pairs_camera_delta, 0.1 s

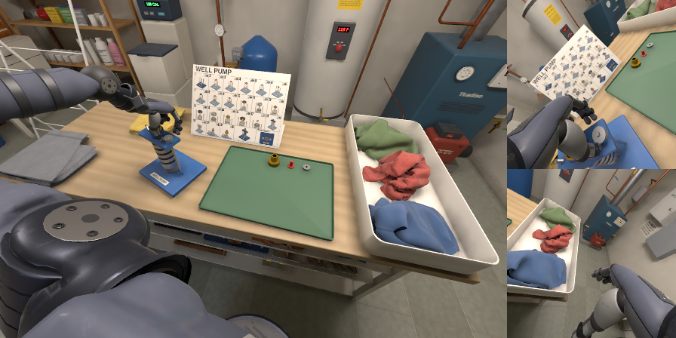R 537 134 301, 0 68 73, 59 -59 55, 96, tips 15 -12 123, 21 106 124, 4 106 125, -13 107 122, -28 104 102. L -265 -111 633, 0 69 73, -57 60 -57, 38, tips 10 -18 125, 24 -71 125, 6 -71 125, -10 -41 66, -21 -39 60. Base. Head 36 47. Camera 586, 0 -68 -73

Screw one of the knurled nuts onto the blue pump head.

R: position x=+1 y=+0 z=+1 rotation rx=-0.1 ry=+0.0 rz=+0.1 | L: position x=-5 y=-2 z=+2 rotation rx=+0.2 ry=+0.0 rz=+0.0 grip=-11 thumb thumb_x=+2 thumb_y=-12 thumb_z=-2 index index_x=+0 index_y=+0 index_z=+0 middle middle_x=-1 middle_y=+0 middle_z=+0 ring ring_x=+0 ring_y=+0 ring_z=-1 little little_x=+0 little_y=+0 little_z=+0 | base forward=+0 left=+0 turn_left=+0.0 | head pan=-0.1 tilt=+0.0
